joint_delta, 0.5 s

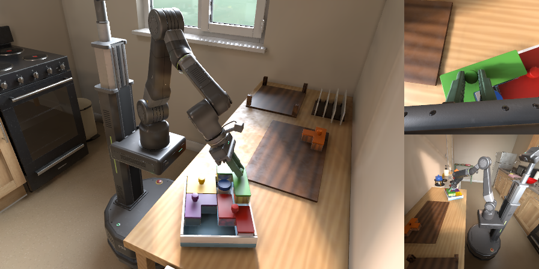R joints 28 28 83 33 45 -59, 573 -242 922, 58 13 -81, 21 -98 0, 21. Torso joints 331. Base. Camera 765 -932 1487, -37 77 -52, 89 45 3

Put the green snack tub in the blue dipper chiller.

R502528519529462458479 B500500500
